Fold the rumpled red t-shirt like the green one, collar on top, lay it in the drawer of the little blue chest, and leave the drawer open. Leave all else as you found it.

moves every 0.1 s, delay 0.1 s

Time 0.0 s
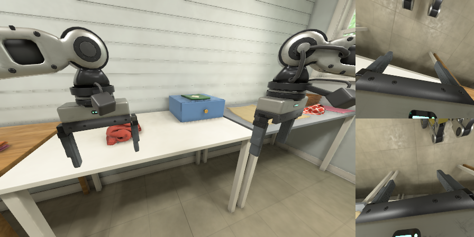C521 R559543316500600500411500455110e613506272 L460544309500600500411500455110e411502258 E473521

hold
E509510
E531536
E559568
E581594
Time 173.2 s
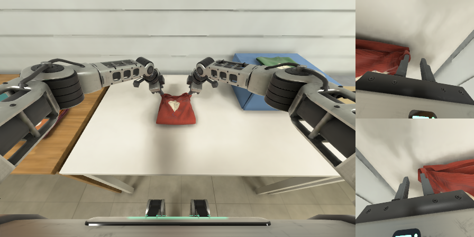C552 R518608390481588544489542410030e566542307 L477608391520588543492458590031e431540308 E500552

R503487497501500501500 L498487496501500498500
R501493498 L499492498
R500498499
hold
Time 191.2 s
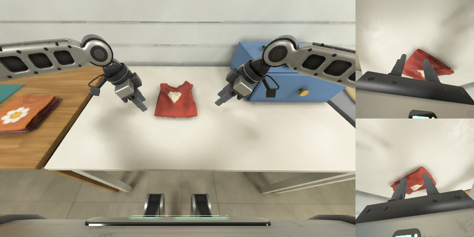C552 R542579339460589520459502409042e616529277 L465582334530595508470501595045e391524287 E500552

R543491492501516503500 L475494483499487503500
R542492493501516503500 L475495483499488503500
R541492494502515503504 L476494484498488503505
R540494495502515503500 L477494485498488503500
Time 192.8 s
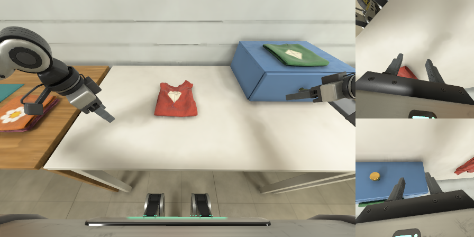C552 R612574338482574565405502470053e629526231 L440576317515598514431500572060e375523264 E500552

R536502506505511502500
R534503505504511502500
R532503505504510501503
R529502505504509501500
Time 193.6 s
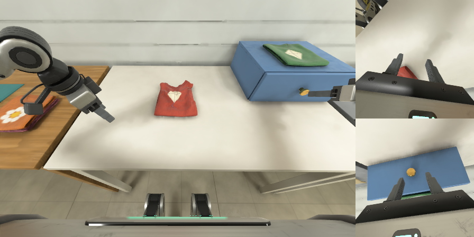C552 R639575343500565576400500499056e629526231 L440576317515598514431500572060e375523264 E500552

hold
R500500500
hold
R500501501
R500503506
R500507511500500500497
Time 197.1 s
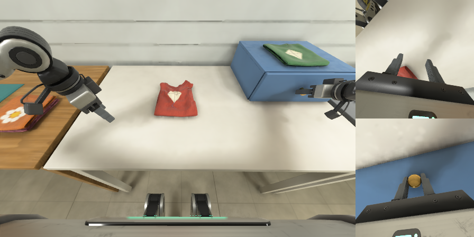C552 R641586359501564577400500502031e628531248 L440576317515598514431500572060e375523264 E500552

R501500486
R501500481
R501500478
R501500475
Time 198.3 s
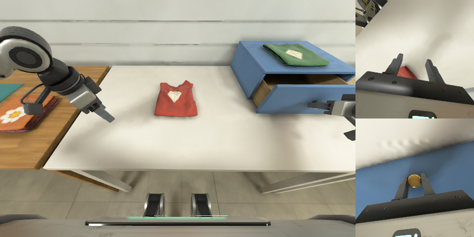C552 R641586337501563577400500502031e629525228 L440576317515598514431500572060e375523264 E500552

R501500480
R501500482e498499485
R501500487
hold
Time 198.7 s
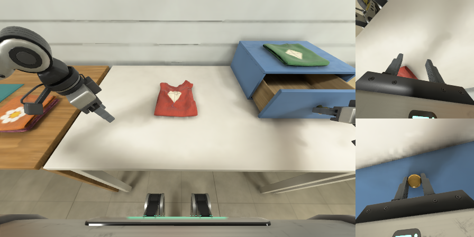C552 R641586330501564577400500501031e628524222 L440576317515598514431500572060e375523264 E500552

hold
R501500489
R501500484
R501500479
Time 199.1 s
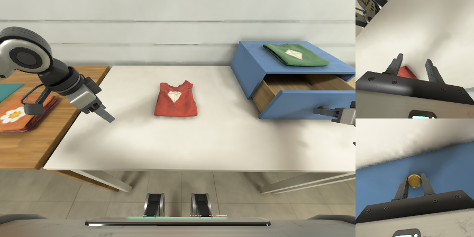C552 R641586329501564577400500501031e628524221 L440576317515598514431500572060e375523264 E500552

R501500477
R501500475
R500500474
R500500473
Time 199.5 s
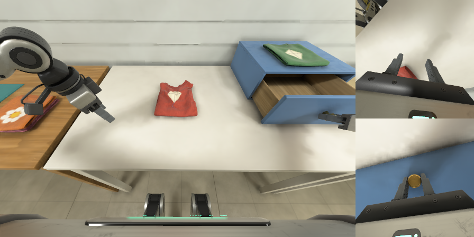C552 R641586322501564577400500501031e627522214 L440576317515598514431500572060e375523264 E500552

R500500473
R500500474
R500500476
R500500478
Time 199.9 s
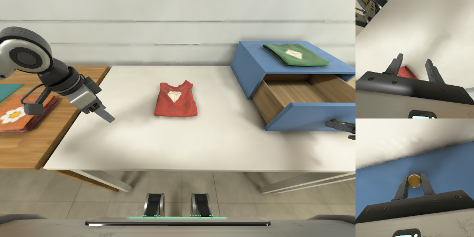C552 R641586313501564577400500501031e624522206 L440576317515598514431500572060e375523264 E500552

R500500480
R500500482
R500500483
R500500484
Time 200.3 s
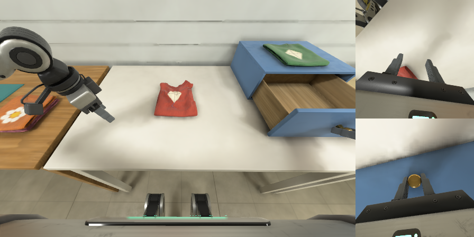C552 R641586307501564577400500501031e621523200 L440576317515598514431500572060e375523264 E500552

R500500486
R500500490
hold
hold
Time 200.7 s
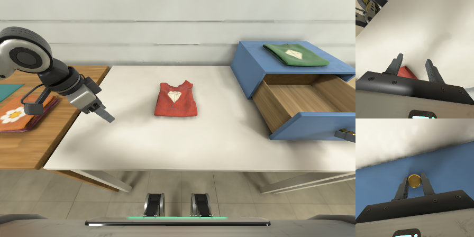C552 R641586303501564577400500501031e620523197 L440576317515598514431500572060e375523264 E500552

R500500491
R500500487
R500500486
R500500487
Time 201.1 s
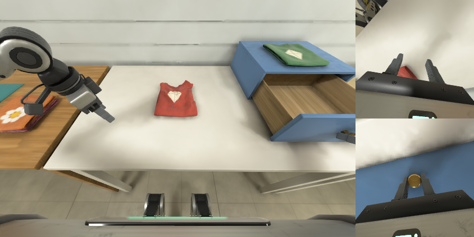C552 R641586301501564577400500501031e619524196 L440576317515598514431500572060e375523264 E500552

R500500490
R500500492
hold
hold
R500500491
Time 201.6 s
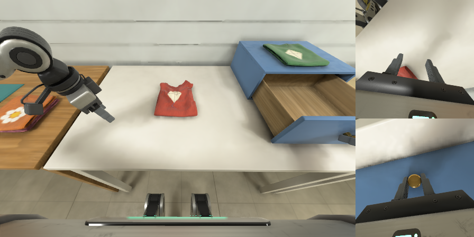C552 R641586300501564577400500501031e618524194 L440576317515598514431500572060e375523264 E500552

R500500488
R500500486
R500500487
R500500490
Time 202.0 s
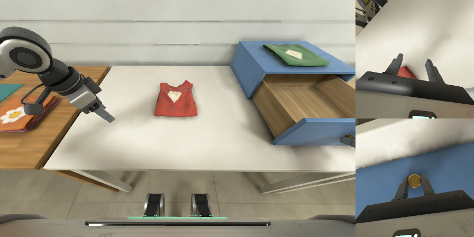C552 R640586297501564577400500501031e616525192 L440576317515598514431500572060e375523264 E500552

hold
hold
R500500491
R500500488
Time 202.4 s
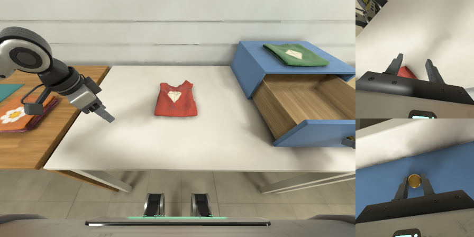C552 R640586296501564577400500501031e615525191 L440576317515598514431500572060e375523264 E500552

R500500486
R500500487
R500500489
hold
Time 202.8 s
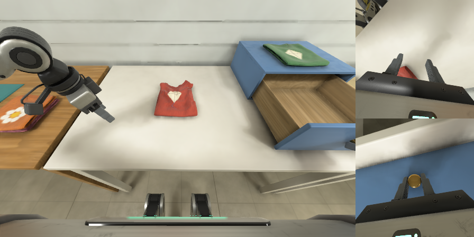C552 R640586293501564577400500501031e614526188 L440576317515598514431500572060e375523264 E500552

hold
hold
R500500491
R500500488
R500500486
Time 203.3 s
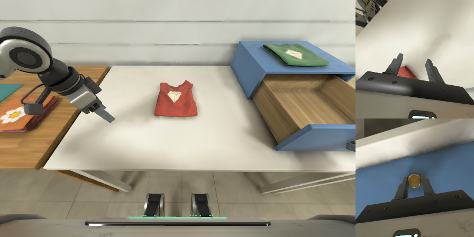C552 R640586292501564577400500501031e613526187 L440576317515598514431500572060e375523264 E500552

R500500487
R500500490
hold
hold
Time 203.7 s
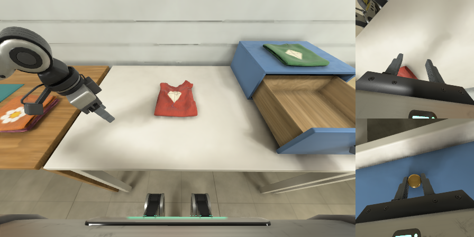C552 R640586289501564577400500501031e611527185 L440576317515598514431500572060e375523264 E500552

R500500497
R500500499
hold
R501500499499501500510
R501500499500501500503
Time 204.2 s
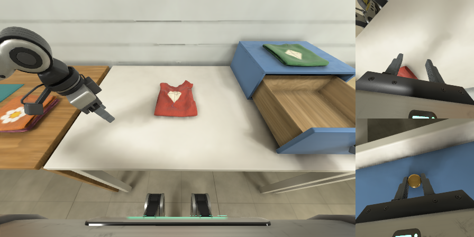C552 R640586289501564577400500501031e611527186 L440576317515598514431500572060e375523264 E500552

R500500499500501500521
hold
hold
hold
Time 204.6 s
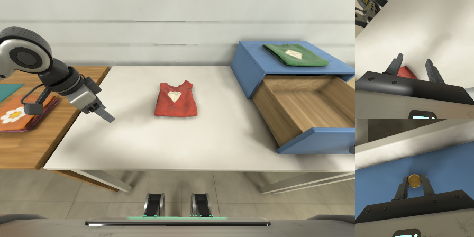C552 R640587289501564577400500502046e611527186 L440576317515598514431500572060e375523264 E500552

R500499500
R500495499
R499491498
R498486496
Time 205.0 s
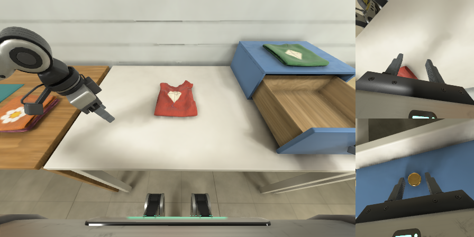C552 R641585289502564577400500502052e611526185 L440576317515598514431500572060e375523264 E500552

R498483496500500500504
R499482496
R498481496
R495480497498498500500
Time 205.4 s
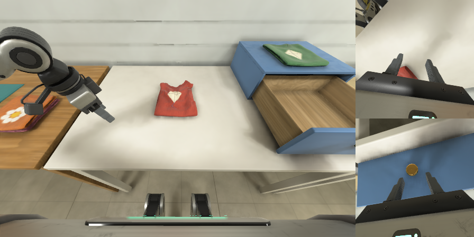C552 R640578287502564576400500502056e609523183 L440576317515598514431500572060e375523264 E500552

R492479497495497500500
R490478498493496500500
R489477497492495500500
R488477497492495500500
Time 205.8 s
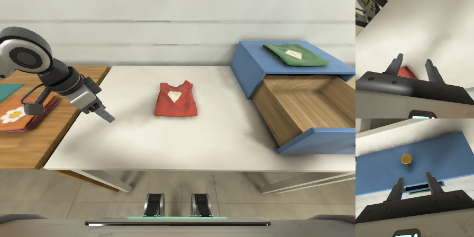C552 R636568286499570571400501497056e607517182 L440576317515598514431500572060e375523264 E500552

R488478498491495500500
R487479501490495499500
R486481504489496498503
R485482506487496498500
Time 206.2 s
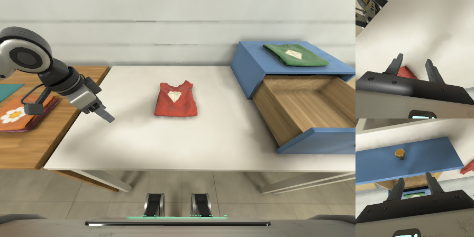C552 R631559285495580560400501490057e607509185 L440576317515598514431500572060e375523264 E500552

R484481508486496498500
R483481509486495498500
R483482509487495498500
R485484508488496499500
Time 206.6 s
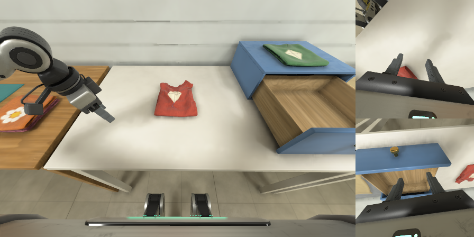C552 R623550289494591541401501483059e611500194 L440576317515598514431500572060e375523264 E500552

R486485508489497499500e507485526
R489487507490497498500
R491490505492497499500
R495494503
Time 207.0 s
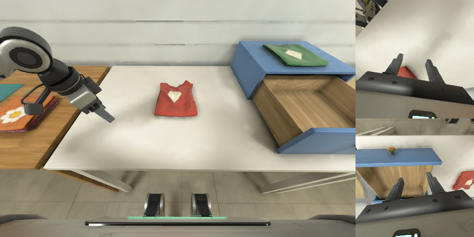C552 R618544292495597526402501479059e615494205 L440576317515598514431500572060e375523264 E500552

hold
R500500500500500500500
hold
hold
hold
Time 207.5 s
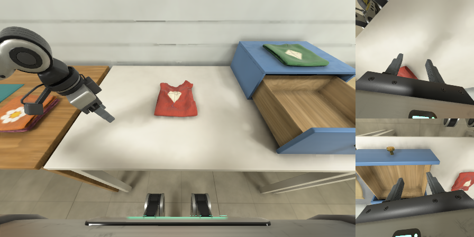C552 R617543292494597524403500478059e615493208 L440576317515598514431500572060e375523264 E500552

R499502502
R498505504501499502500e505507503
R497508506501498504500e508513504
R496510507501498505500e510515506
R494512509501497505500e511517508
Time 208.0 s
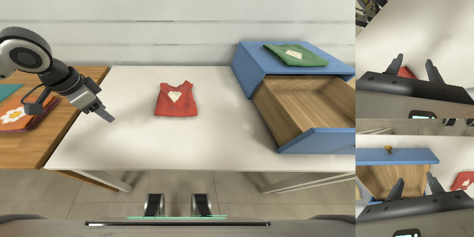C552 R616545294491597524403497476059e617495209 L440576317515598514431500572060e375523264 E500552

R492514512501497506500e513521511
R489516515501496507500e514524515
R486517517501495507500e514526519
R483518519501494507500e513527521
